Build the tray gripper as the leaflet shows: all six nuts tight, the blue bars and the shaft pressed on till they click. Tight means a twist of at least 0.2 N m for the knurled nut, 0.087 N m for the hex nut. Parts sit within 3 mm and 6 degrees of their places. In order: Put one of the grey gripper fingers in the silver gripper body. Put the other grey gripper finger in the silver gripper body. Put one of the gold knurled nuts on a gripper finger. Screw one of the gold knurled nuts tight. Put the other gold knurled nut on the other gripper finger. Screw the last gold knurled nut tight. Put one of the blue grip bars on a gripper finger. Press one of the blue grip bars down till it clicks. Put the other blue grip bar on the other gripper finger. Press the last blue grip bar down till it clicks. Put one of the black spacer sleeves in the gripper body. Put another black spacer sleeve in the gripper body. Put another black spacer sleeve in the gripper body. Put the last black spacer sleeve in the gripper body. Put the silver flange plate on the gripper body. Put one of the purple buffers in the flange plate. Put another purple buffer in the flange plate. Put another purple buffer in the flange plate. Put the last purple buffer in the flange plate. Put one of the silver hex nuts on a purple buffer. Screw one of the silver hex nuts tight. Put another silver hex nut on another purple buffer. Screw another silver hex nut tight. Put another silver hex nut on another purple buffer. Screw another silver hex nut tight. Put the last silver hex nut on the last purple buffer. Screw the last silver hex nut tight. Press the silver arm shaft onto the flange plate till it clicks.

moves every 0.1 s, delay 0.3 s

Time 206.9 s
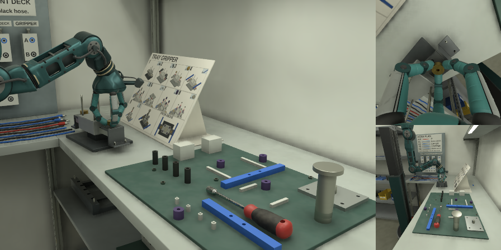C515 R442567519500600500447501415020t500481649i516509650m485509649e383529466

Ri491488493m509488493
R500500501i491488493m510488493
Ri491487493m510488493
Rt500517491i486485490m514486490
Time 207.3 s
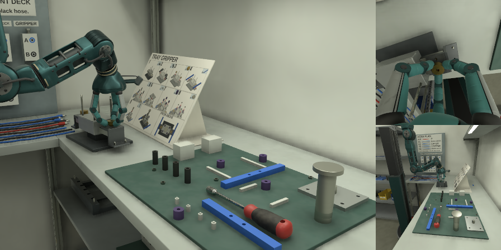C515 R443567519501600500489500401020t500481649i516509650m484509649e387529469

Rt500523486i479481484m522482483
Rt500527483i474479479m526480478
Ri474479479m526480478
Ri474479479m526480479
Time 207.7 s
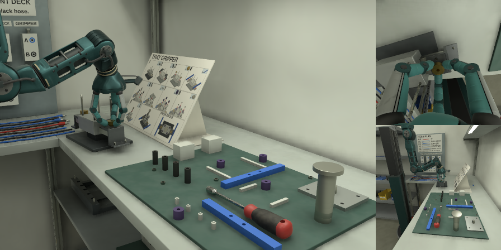C515 R443567519500600500491500400019t500481649i515509649m485509649e387529469

Ri475479479m526480479
Ri475479479m526480479
Ri475479479m526480479
Ri475479479m526480479
Ri475479479m526480478
R500500502500501500500t500527482i475479479m526480478
R500500502500505500500i475479479m526480478
R500499501500509500500i475479479m526480479
R500499501501511500500t500527483i475479479m526480479
R500500501501513500500i475479479m526480479
R500499501500513500500t500524485i478481482m523481482
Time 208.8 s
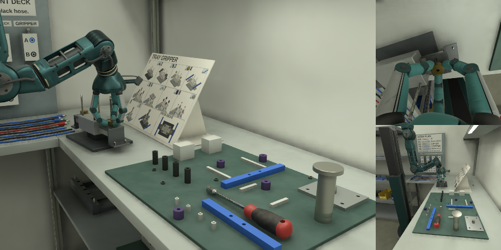C515 R443567519500600500488500401019t500482649i515509649m485509648e387529469

R500499501500513500500t500527483i475479479m526480478
R500500502500513500500t500525485i477480482m523481481
R500500501500512500500t500526484i476480481m524480480
R500499501500508500500t500527483i474479479m526480478
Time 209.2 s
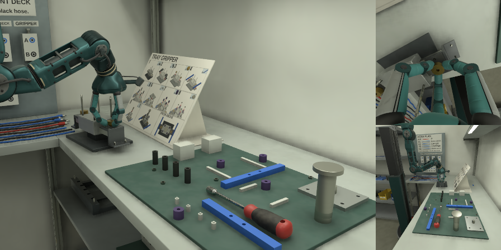C515 R443567519500600500470500404019t500482649i515509649m485509649e385529468

Ri475479479m526480478
Rt500524485i478481483m522481482
Rt500527483i475479479m526480478
Rt500523486i477480482m523481481
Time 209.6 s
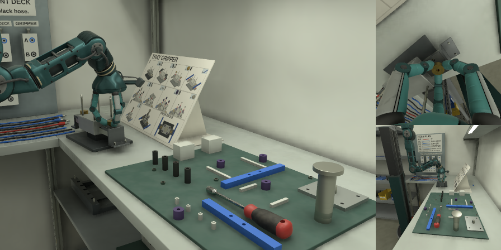C515 R443567519500600500456500410019t500482649i515509649m485509648e383529467

Rt500520489i481482486m520483485
Rt500518491i484484489m516484488
Rt500516492i486485490m514485490
R501500501500498500500t500515493i488486491m513486491
R501500501500489500500t500513493i490487492m511487492
R500500501500480500500t500512494i491488494m510488493
R500500501500474500500i493488494m508488493
R501500501500474500500t500513493i493488494m508489494
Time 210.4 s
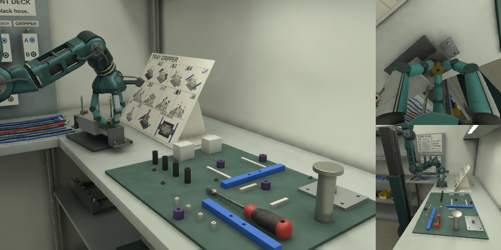C515 R443567519500600500456500410020t500481649i515509650m485509649e383529467

R501500501500483500500t500513494i493488495m507489495
R500500501501493500500i493488495m508489494
Ri493488494m509488493
R500500501500499500500i492488494m508488493
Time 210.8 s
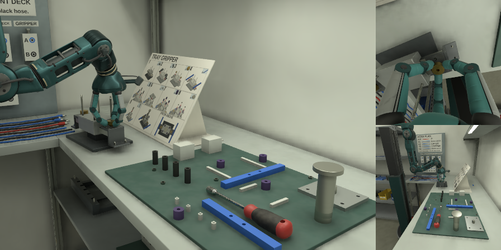C515 R443567519500600500486500401020t500481649i516509650m484509649e386529468

Rt500516492i489486492m512487492
Rt500525485i477480482m523481482
Rt500527482i474479478m526479478
R500500501500500500500t500527482i474479478m526479478
